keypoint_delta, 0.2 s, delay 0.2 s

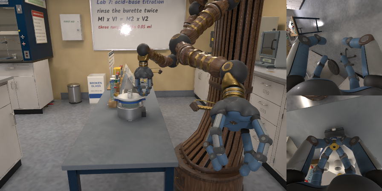R 1 366 1308, 0 100 0, -79 1 -61, 22, tips 0 -21 178, 21 -1 179, 0 21 178, -21 0 178. L 221 304 431, -22 67 -71, -62 46 64, 70, tips 0 45 179, 45 0 179, 0 -45 179, -45 0 179. Base. Camera 522, 0 28 96, 100 1 0

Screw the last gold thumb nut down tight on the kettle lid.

R500499500491500484509500515t500522487i467502478m498469479r531498480 L500500500497502503503498497t500500500i501500500m500500500r500500500 B500500500
